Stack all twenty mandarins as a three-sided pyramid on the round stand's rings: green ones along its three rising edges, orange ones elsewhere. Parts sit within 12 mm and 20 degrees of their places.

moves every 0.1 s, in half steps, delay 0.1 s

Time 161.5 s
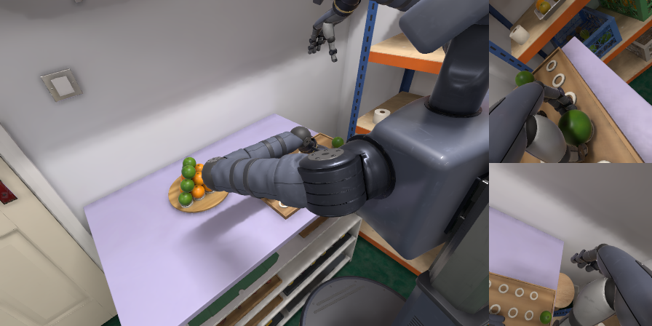C538 R559561464500600500463500593096t515488623i521606624m504606625r487607622l472604602e643542453 L561664441500600500415500447044t515484625i524424626m507425626r490460566l479461559e473610385

L498496499t501488498i499503499m500502498r500500497l500500497
L497482498t502484497i499506499m500505498
L491464499t501486497r500500497
L467456500500494500500t501483497i499512499m499510498r500500497l501499498
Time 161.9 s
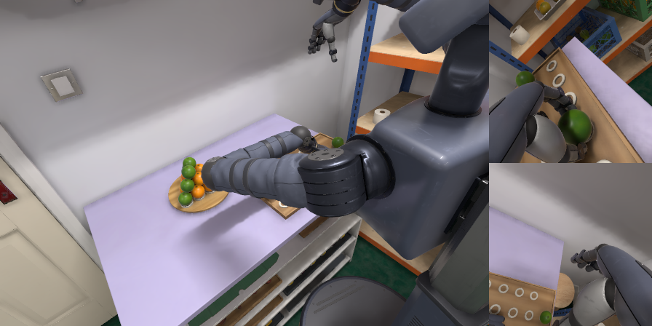C538 R559561464500600500463500593096t515488623i521606624m504606625r487607622l472604602e643542453 L560663440500600500415500447044t515482625i524423625m507424625r490460564l479460557e473609385

L440454501500486500500i499512498m499511498l501499498
L415456502500480500500t501484497r500500497l501499498
L403458501500476500500t501483497m500509498r500500497l500500498e451462439
L397464500498476499500e455462434
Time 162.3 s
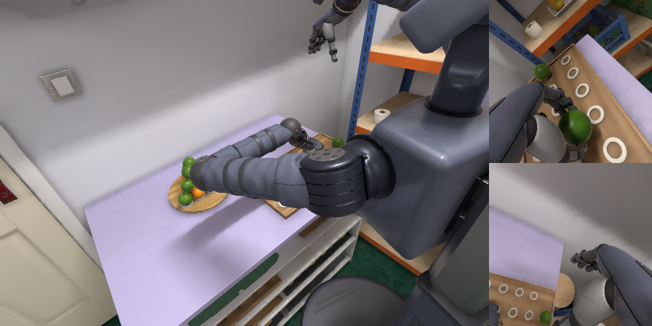C538 R559561464500600500463500593096t515488623i521606624m504606625r487607622l472604602e643542453 L546652441499600501422500438042t515482625i524425625m506426625r490460561l479459554e463601375

L396464501500476500500i499509498m500507498r500499497l500500498
L396468501500476500500
L396470501500474500500
L394472502500474500500i499509499r500499499l500499499
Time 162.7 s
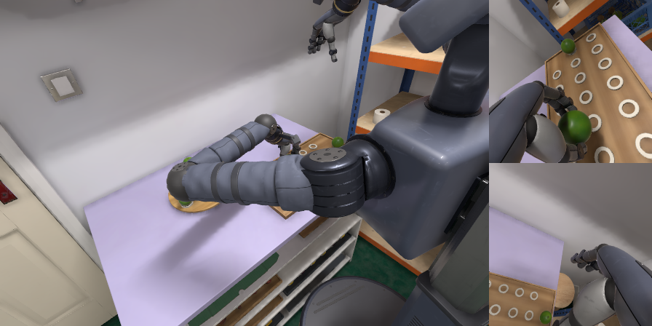C538 R559561464500600500463500593096t515488623i521606624m504606625r487607622l472604602e643542453 L524645441500600500434500425042t515482625i524425625m506426625r490459558l479459552e456595360

L394472502500476500500
L395472500499476502500
L395474500499476502500t501482496r500499499
L395476500500476500500e491474456
